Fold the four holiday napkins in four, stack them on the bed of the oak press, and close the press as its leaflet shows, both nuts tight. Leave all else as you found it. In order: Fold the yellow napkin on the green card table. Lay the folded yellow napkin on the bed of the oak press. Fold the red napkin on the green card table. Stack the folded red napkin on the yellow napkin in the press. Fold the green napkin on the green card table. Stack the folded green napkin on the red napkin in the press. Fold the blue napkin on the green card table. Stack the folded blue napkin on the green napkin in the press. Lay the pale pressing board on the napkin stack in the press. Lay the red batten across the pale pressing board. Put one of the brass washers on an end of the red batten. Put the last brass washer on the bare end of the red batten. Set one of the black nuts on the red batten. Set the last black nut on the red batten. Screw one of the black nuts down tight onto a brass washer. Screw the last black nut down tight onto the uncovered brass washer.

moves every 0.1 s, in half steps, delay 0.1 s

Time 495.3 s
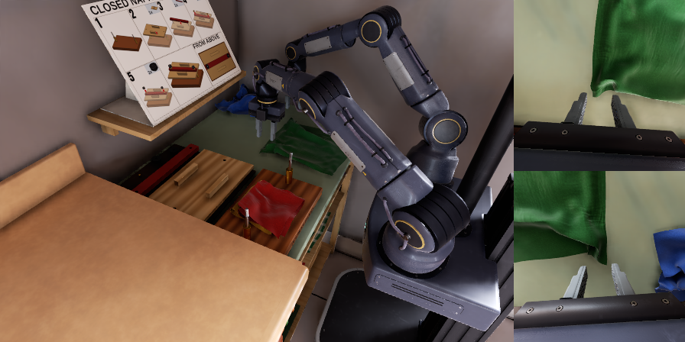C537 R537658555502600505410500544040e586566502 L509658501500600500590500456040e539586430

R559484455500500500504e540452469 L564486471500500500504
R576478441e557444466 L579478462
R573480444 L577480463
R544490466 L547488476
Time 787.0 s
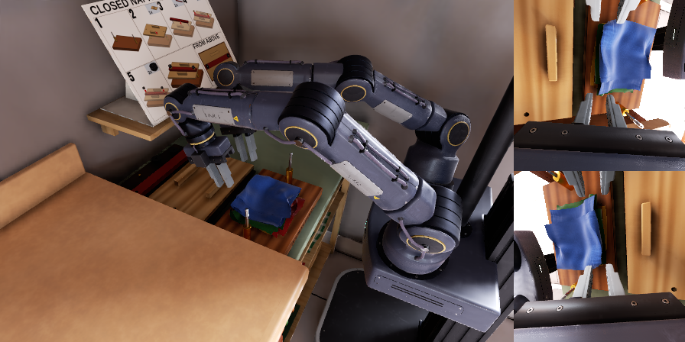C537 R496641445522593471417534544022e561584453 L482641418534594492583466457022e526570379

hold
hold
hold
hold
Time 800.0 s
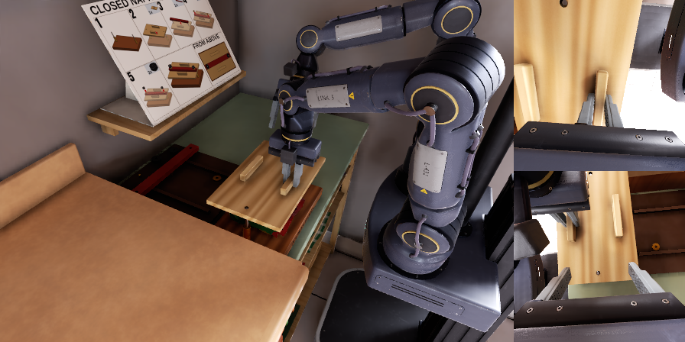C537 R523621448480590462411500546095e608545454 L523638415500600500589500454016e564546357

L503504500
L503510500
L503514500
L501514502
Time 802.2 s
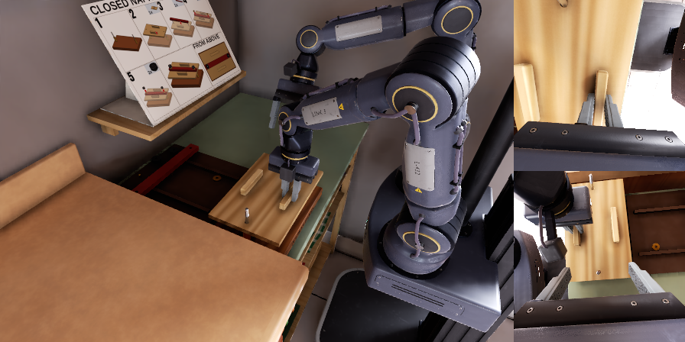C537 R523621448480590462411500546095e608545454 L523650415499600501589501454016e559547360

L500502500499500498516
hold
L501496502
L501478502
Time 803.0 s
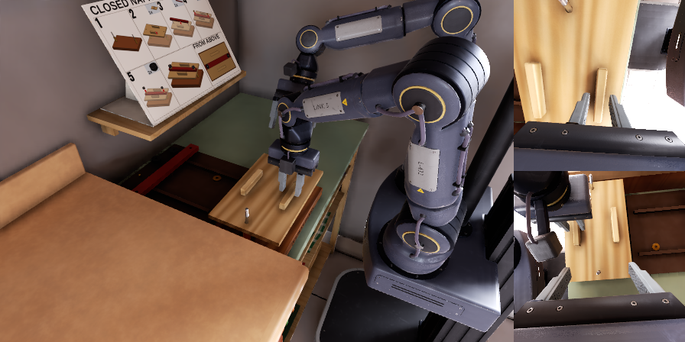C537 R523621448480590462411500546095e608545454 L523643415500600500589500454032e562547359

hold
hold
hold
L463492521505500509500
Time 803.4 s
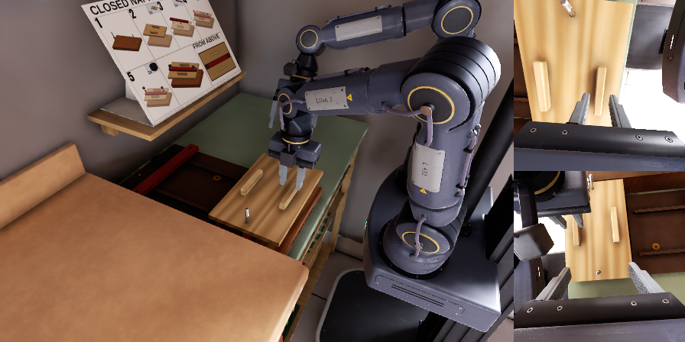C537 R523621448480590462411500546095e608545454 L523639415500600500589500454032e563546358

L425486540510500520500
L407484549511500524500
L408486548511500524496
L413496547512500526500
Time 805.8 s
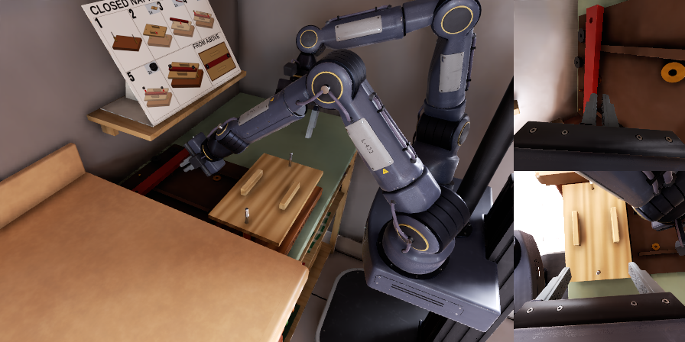C537 R523621448480590462411500546095e608545454 L447656455432566534558575469004e538565405

L453504524506500511495
L447508523503498508500
L447510520502498506500
L457506523
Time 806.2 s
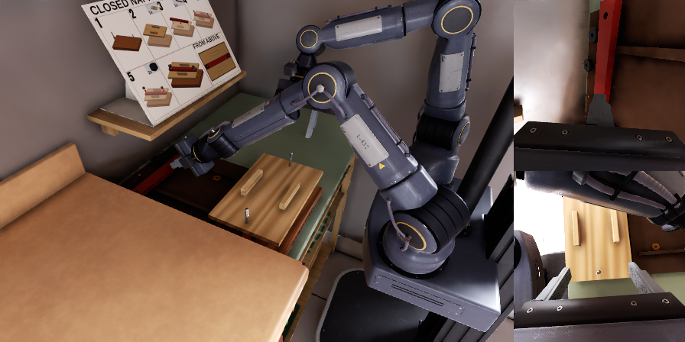C537 R523621448480590462411500546095e608545454 L436658460428559536552580472000e539574418

L463502518
L465498517
L468496514
L468498514
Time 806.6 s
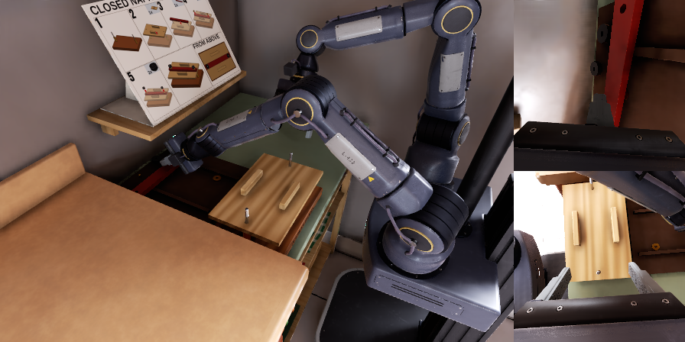C537 R523621448480590462411500546095e608545454 L428659464427559536552581472000e528580410

L470498513
L482500509
L495498504
hold
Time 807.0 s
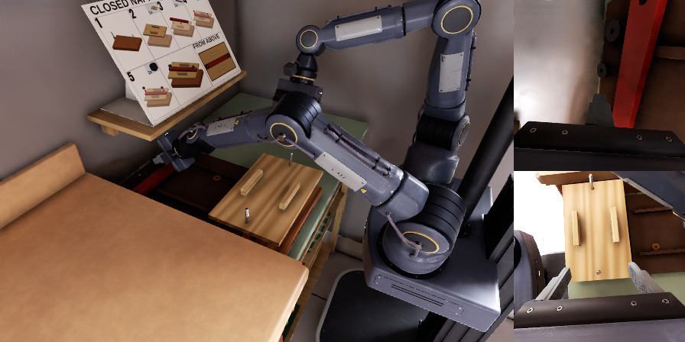C537 R523621448480590462411500546095e608545454 L423659467427559536552581472000e520586404

hold
L504504499
L504512499
L504516499
L504514499
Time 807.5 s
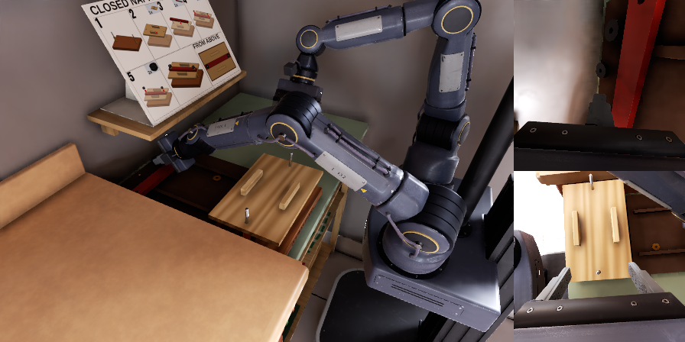C537 R523621448480590462411500546095e608545454 L423660466427559536552581472000e520587404

L512508496
L518502494
L521498491
L523498490
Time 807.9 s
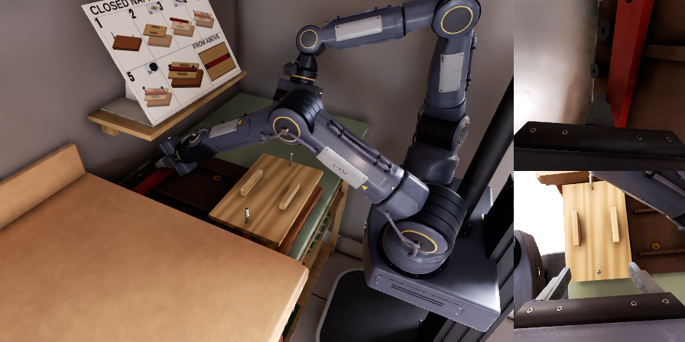C537 R523621448480590462411500546095e608545454 L424662466427558536552581473000e522586408

L529498485499500498500
L538500481498500497500
L541500478498500494500
L543498480498500494500
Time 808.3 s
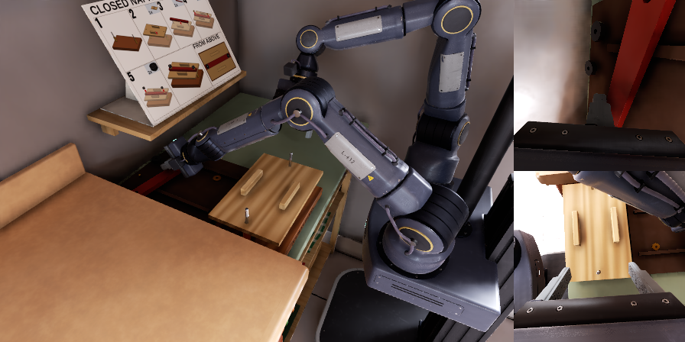C537 R523621448480590462411500546095e608545454 L430662463428560536553580472000e529581413

L538498478496500495500
L538500483496500495500
L526502488
hold
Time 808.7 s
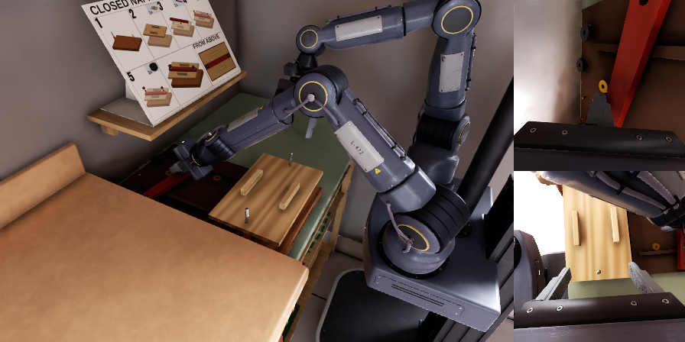C537 R523621448480590462411500546095e608545454 L438662459430563534555578470000e535575415

hold
hold
L514508492497500492500
L523506487495500486500e443490390
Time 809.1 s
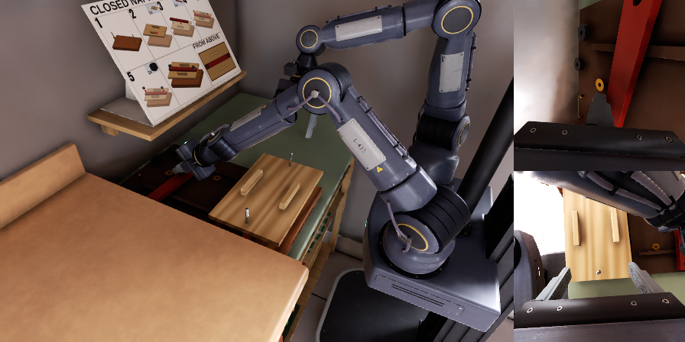C537 R523621448480590462411500546095e608545454 L439662458431563534556577470000e536574415

L527504482492500483500e443496384
L531504484491500482500e461504411
L539504482490500480500
L541504478488500479500
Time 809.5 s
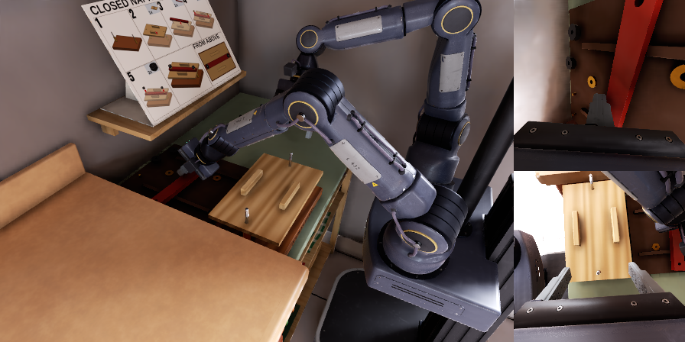C537 R523621448480590462411500546095e608545454 L444662455438572530564569467000e527572395

L541504478490500477500
L535502483490500477500
L529502485489502476500
L526502488489502476500
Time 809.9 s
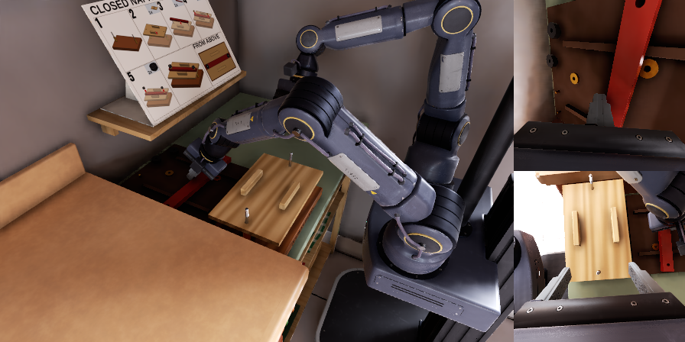C537 R523621448480590462411500546095e608545454 L452663451450583524574556462000e525572387

L523502487489500476500
L526502488489500476500
L526504488489500476500
L526504488488500474500
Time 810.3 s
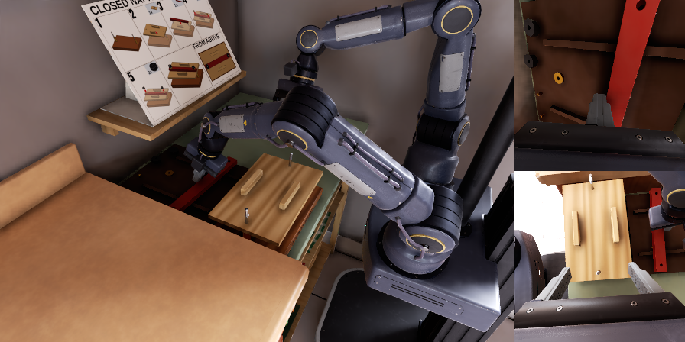C537 R523621448480590462411500546095e608545454 L457663449465592518582539457000e522575384

L524502489486500473500
L524502489485500471500
L524502489485500474500
L517500492491500485500
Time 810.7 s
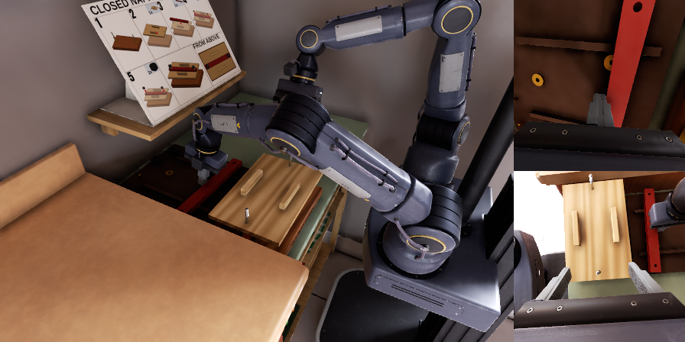C537 R523621448480590462411500546095e608545454 L462664446484598508587518454000e519579386

hold
hold
hold
L503484500
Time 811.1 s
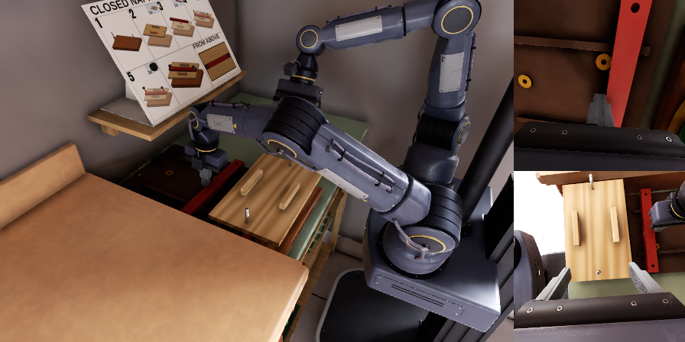C537 R523621448480590462411500546095e608545454 L464664445491599504588510454000e518581387

L504470499501500502517
L508474497
L512488493499502498533
L514496492498502494500
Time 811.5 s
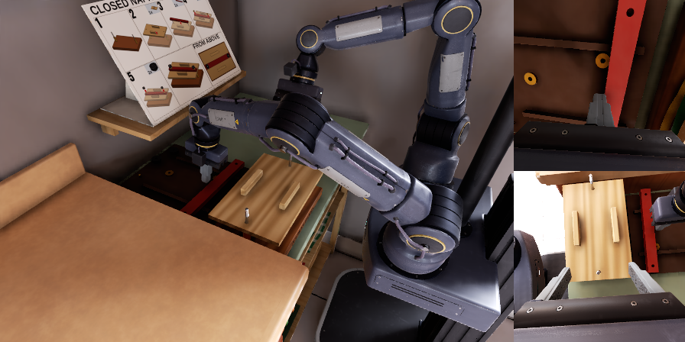C537 R523621448480590462411500546095e608545454 L465660445491599505588511454000e520579386

L515496493497502492540
L515496493495502494540
L517498492495502494527
L515504491497502492500
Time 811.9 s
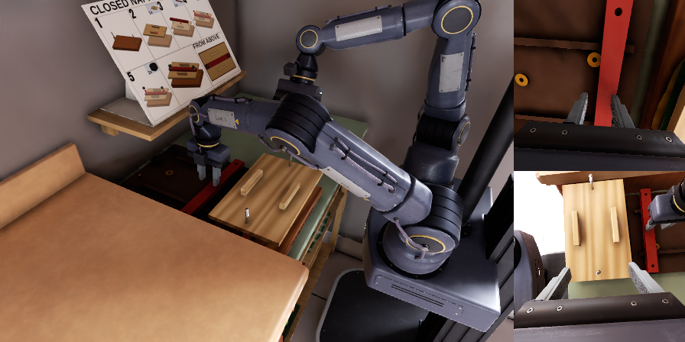C537 R523621448480590462411500546095e608545454 L467660443496600502588505452045e520578386

L514510492497502492500
L511514494498502494500
L506518498
L502520499
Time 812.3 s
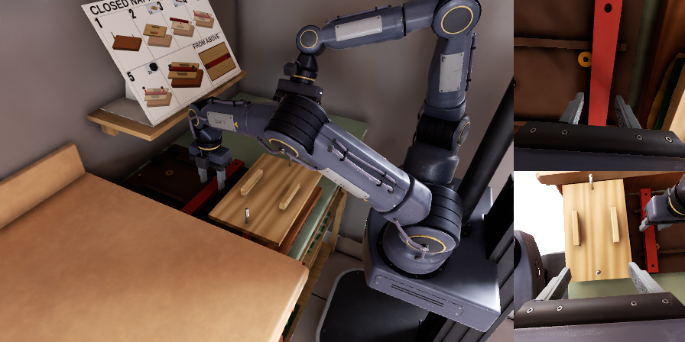C537 R523621448480590462411500546095e608545454 L469662442500600500587500451050e519580386

L500518500
L503510500
L503502500
hold
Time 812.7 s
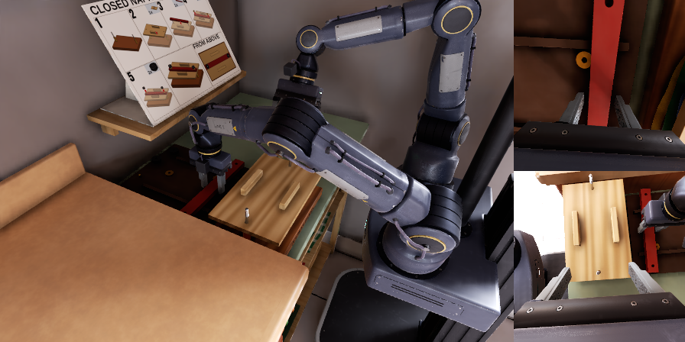C537 R523621448480590462411500546095e608545454 L469666442500600500587500451050e518581386

L503498500500500500487
L503498500
hold
hold
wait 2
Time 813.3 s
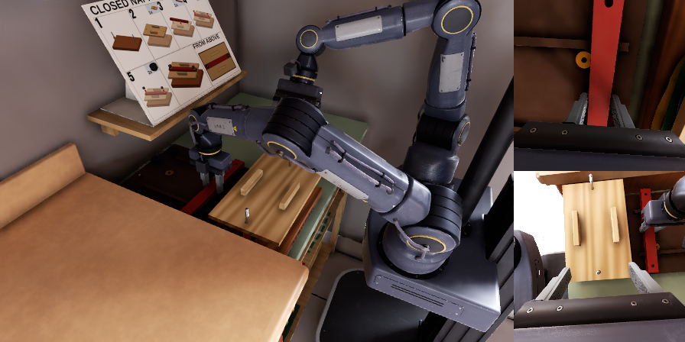C537 R523621448480590462411500546095e608545454 L469666442501600500587500451037e518581386

L501498502498500501488
hold
hold
hold
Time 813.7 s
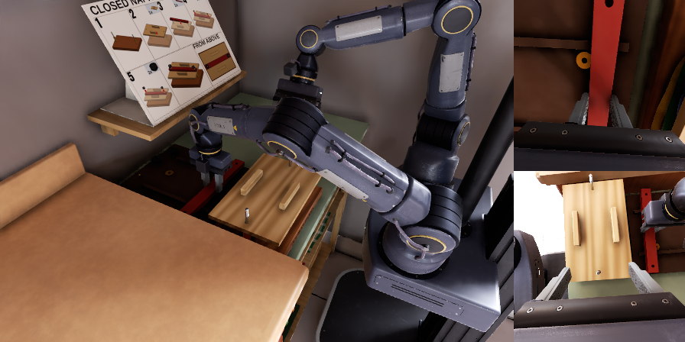C537 R523621448480590462411500546095e608545454 L469666442500600500587500451033e518581386

L502500499500500500490
hold
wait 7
L504486499
L506474498
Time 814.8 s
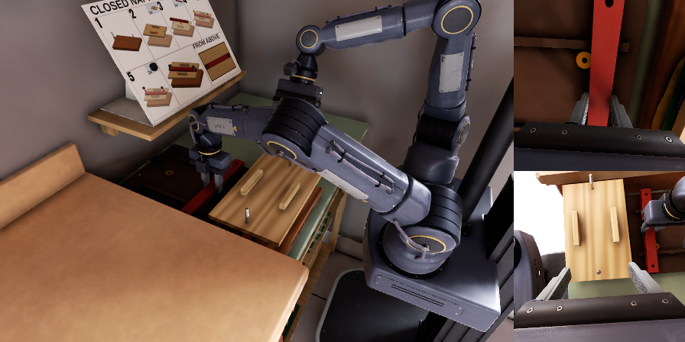C537 R523621448480590462411500546095e608545454 L469666442500600500587500451033e518581386

L504468499
L506464498
L514448495
L524430489500498500500
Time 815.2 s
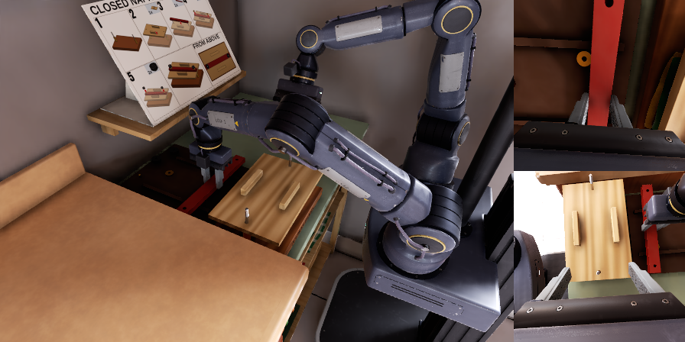C537 R523621448480590462411500546095e608545454 L470660441500600500587500451033e520578385

L530420487
L532420486
L543434480
L558444473500498500500
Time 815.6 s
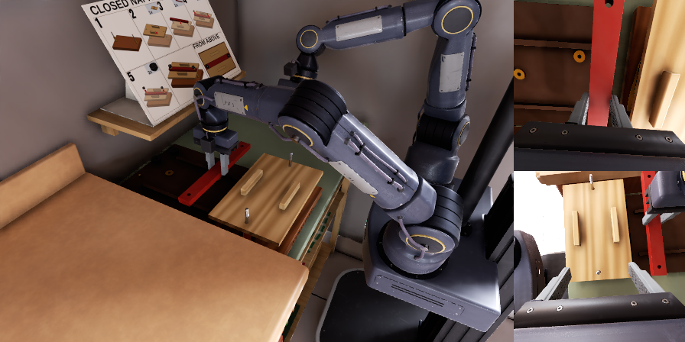C537 R523621448480590462411500546095e608545454 L475645439500600500587500452033e526570381

L567450469e542456453
L564454468500498500500
L560470469
L561486471499498498500
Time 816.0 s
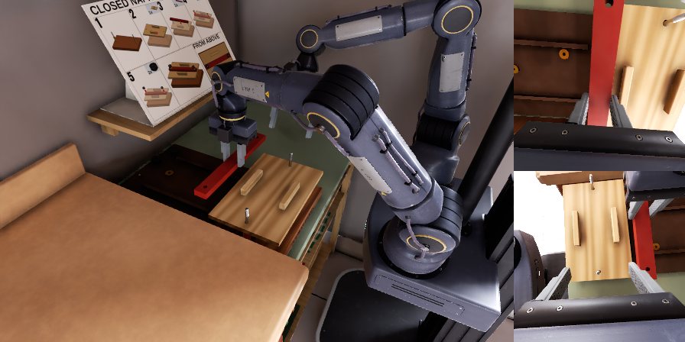C537 R523621448480590462411500546095e608545454 L488635433500600500588500453033e535560372

L559496472
L559496472
L558496473
L556496474
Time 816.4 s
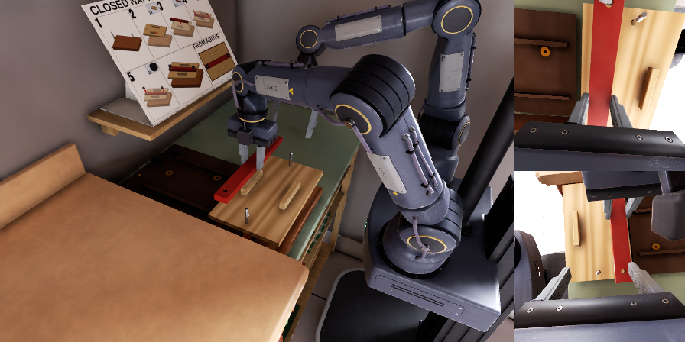C537 R523621448480590462411500546095e608545454 L500633427500600500588500453033e544554365

L541498481
L527500486
L518502491
L517502492500498500500
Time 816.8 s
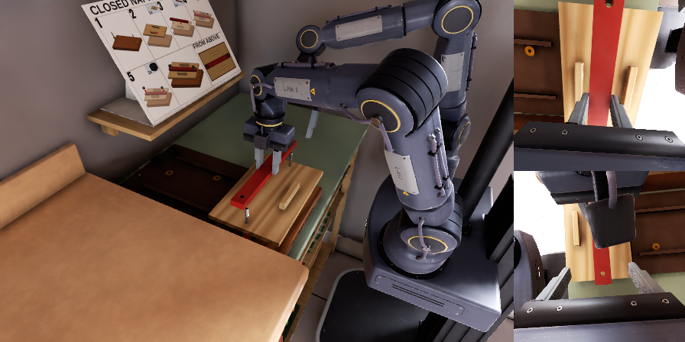C537 R523621448480590462411500546095e608545454 L508633422500600500588500453033e550551361

L512504496
L506508498
L503510500
L501508502
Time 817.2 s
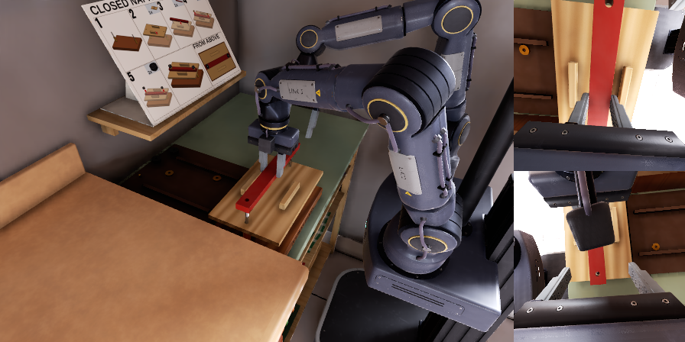C537 R523621448480590462411500546095e608545454 L511635421500600500589500454033e552551360

hold
hold
L503498500
hold
hold
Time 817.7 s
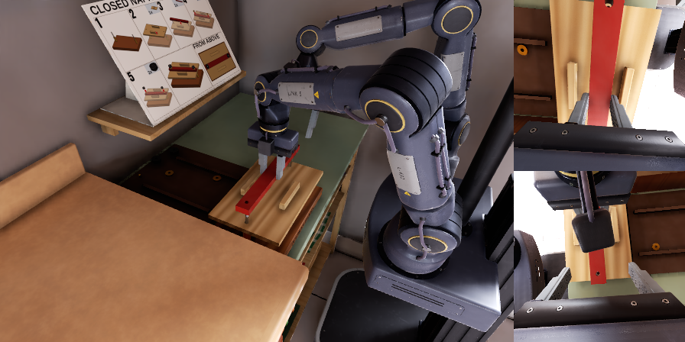C537 R523621448480590462411500546095e608545454 L510636421500600500589499454033e551551360

hold
L503500500500502500500
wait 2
L502500499
L502502499
L503504500
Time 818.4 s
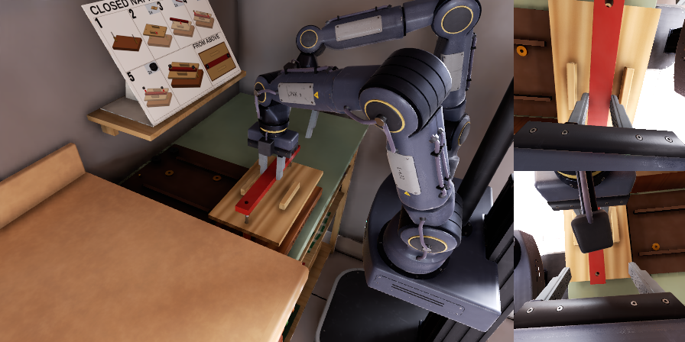C537 R523621448480590462411500546095e608545454 L510636421501600500588499453033e551551360

L503504500
L503504500
L503502500
L503500500
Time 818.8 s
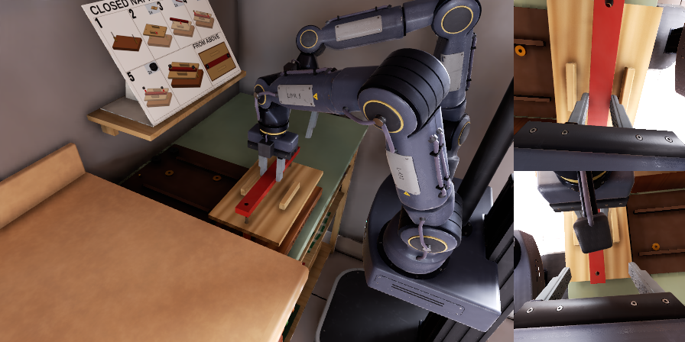C537 R523621448480590462411500546095e608545454 L510638421501600500588499453033e550551360

hold
hold
L503502500
L503506500
L502506499
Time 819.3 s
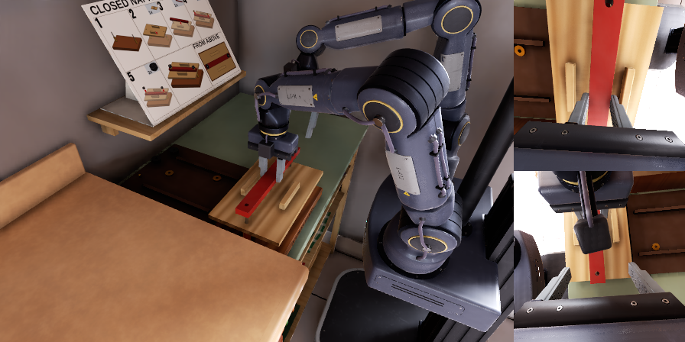C537 R523621448480590462411500546095e608545454 L511638421501600500588499453033e550551360

L502506499
hold
hold
hold
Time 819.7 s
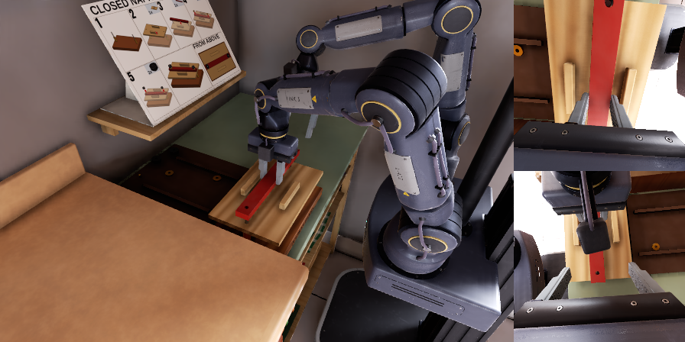C537 R523621448480590462411500546095e608545454 L511640421501600500588499453033e550551360

L503506500
L503516500
L503520500
L503520500
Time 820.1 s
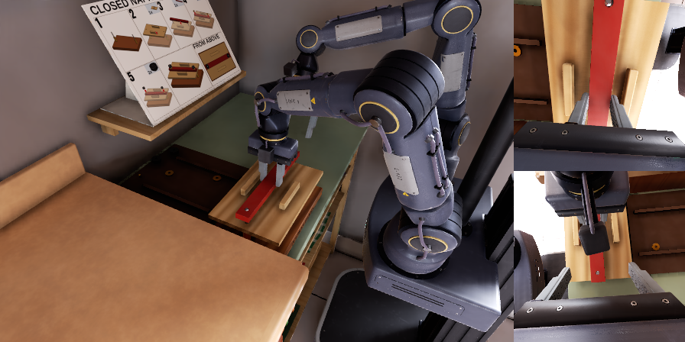C537 R523621448480590462411500546095e608545454 L511642421501600500588499453033e549552361

L503518500
L502518499
L502516499
L502514499
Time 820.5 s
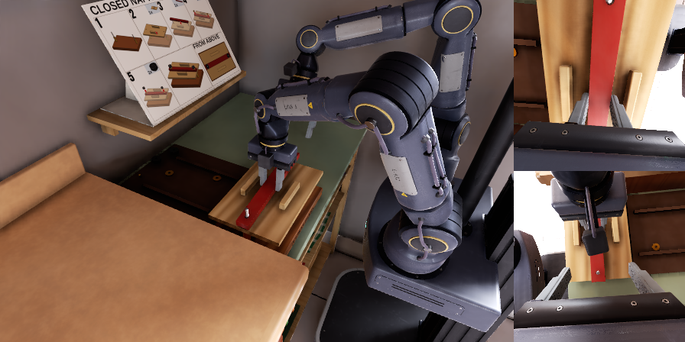C537 R523621448480590462411500546095e608545454 L511645421501600501588500453033e548552361

L502516499
L502520499
L502522499
L502524499
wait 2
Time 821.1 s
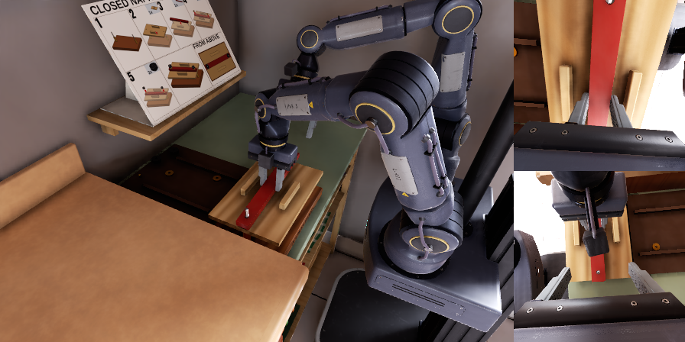C537 R523621448480590462411500546095e607545454 L511645421500600500589500453033e547553361

L502518499
L503512500
L503504500
L503498500
L503496500
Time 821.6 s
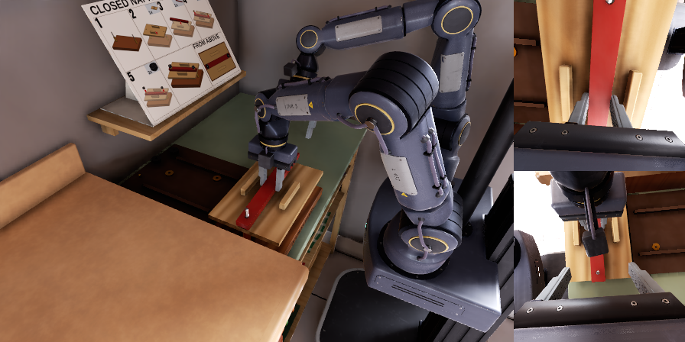C537 R523621448480590462411500546095e607545454 L511645421500600500588500453033e548553361

L502494499497500502500
L502492499495500504500
L502490499
L503488500494500502500
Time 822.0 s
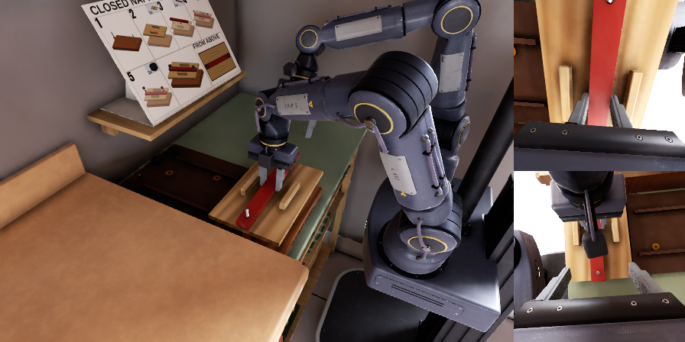C537 R523621448480590462411500546095e608545454 L511645421500600499589500453033e548552362

L502486499492500503500
L503484500
L503482500495500504500
L503480500495500504500
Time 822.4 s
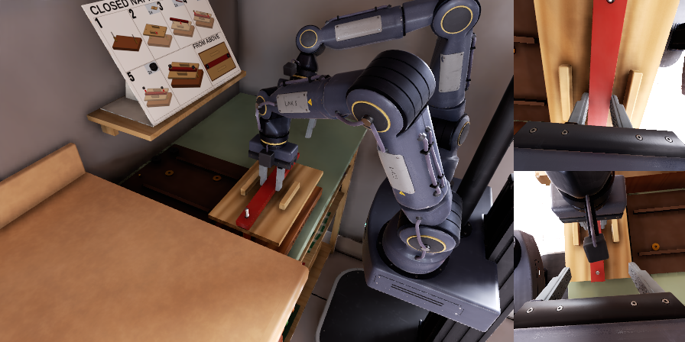C537 R522621448480590462411500546095e608545454 L511645421499600496589499454033e548552363

L503478500495502504500
hold
L503478500497500502500
hold
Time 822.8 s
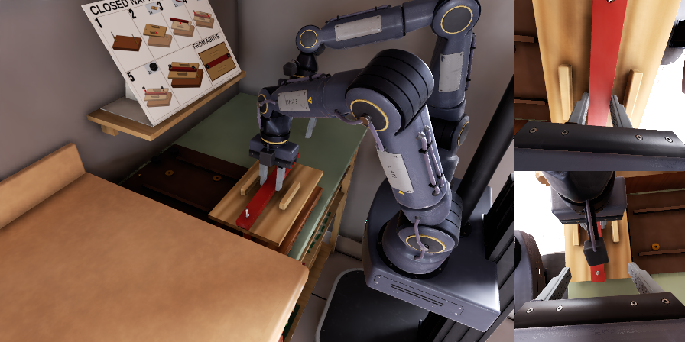C537 R523621448480590462411500546095e608545454 L510644421497600494588500453033e548552363

hold
hold
hold
L503502500
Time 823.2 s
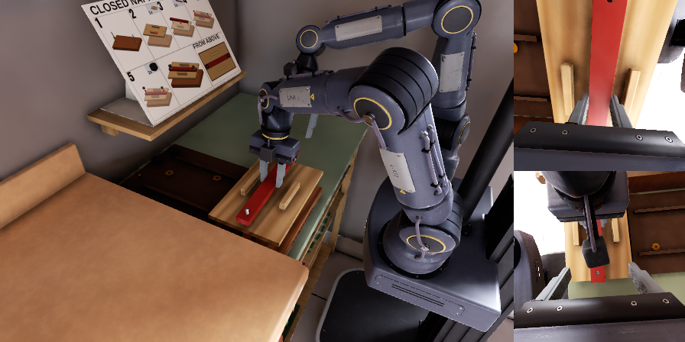C537 R523621448480590462411500546095e608545454 L511642421497600493588500453033e548552363

hold
hold
hold
L502502499
hold
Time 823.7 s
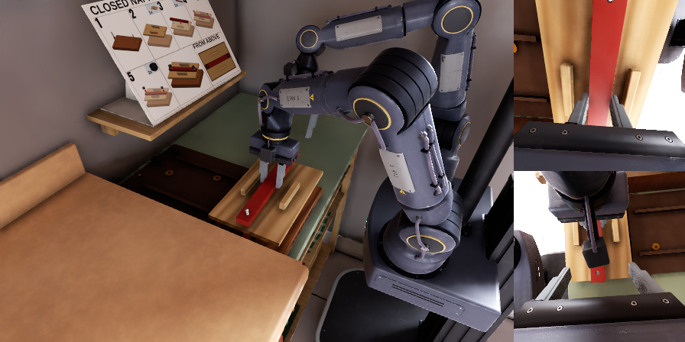C537 R523621448480590462411500546095e608545454 L511643421497600493588500453033e548552363

L501502502
L501500502497500502500
hold
L503498500496500501500
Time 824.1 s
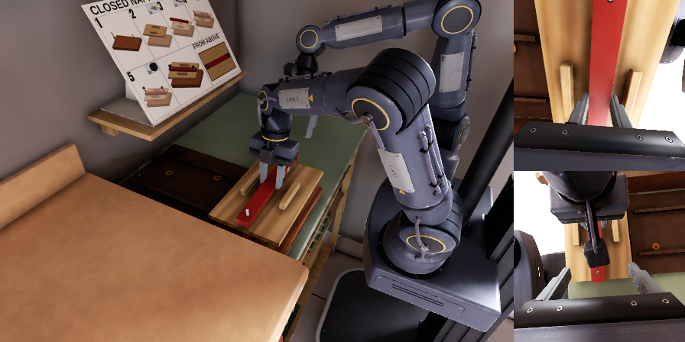C537 R523621448480590462411500546095e608545454 L510644421496600492589500453033e548552364

L502498499496500501500
L502498499497500502500
hold
hold
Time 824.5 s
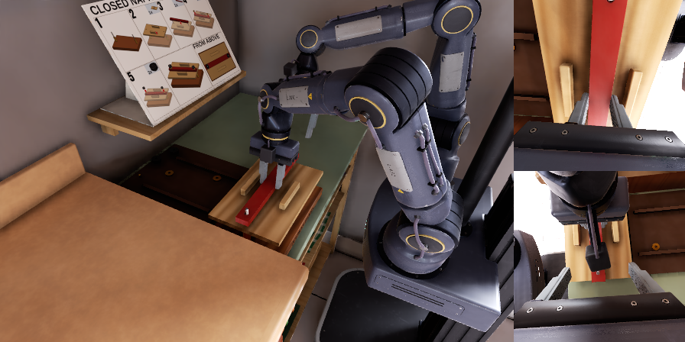C537 R523621448480590462411500546095e608545454 L510644421495599490588499453033e547552365

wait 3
L503496500
L503494500
hold
hold
